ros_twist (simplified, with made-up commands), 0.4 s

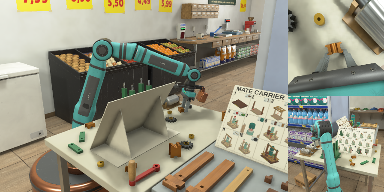R 651 319 837, -14 -12 -98, -65 76 0, 45. Base. Camera 1125 -1079 1401, -46 83 -31, 88 48 0

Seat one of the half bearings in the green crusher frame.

twist: {linear: {x: 0.000, y: 0.000, z: 0.027}, angular: {x: 0.01, y: -0.01, z: 0.00}}
gripper: {position: 0.036}
cmd_vel: {linear: {x: 0.000, y: 0.000}, angular: {z: 0.000}}
